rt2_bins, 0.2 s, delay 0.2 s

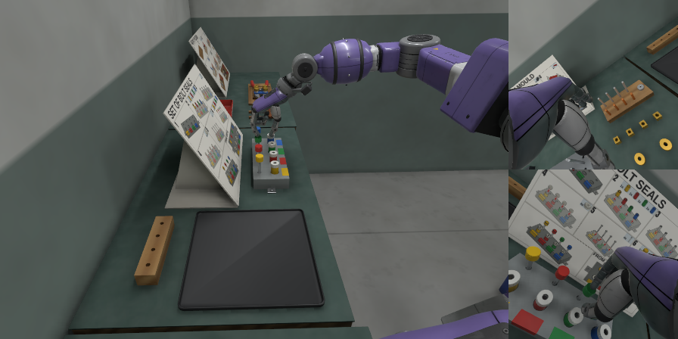R 497 -532 101, 3 0 -100, 100 1 3, 15, tips 15 25 124, 16 67 124, 6 43 74, -10 40 66. L 428 240 232, 0 0 -100, -100 0 0, 96, tips 15 12 123, 21 -106 124, 4 -106 125, -13 -107 122. Base. Camera 528 326 516, 0 -84 -54, -100 1 -1

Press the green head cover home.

0 130 117 140 128 128 128 210 128 128 128 128 129 129 128 128 128 128 128 128 128 128 128 128 128 128 0 128 128 128 128 128 128 128 128 128 128 128 128 128 128 128
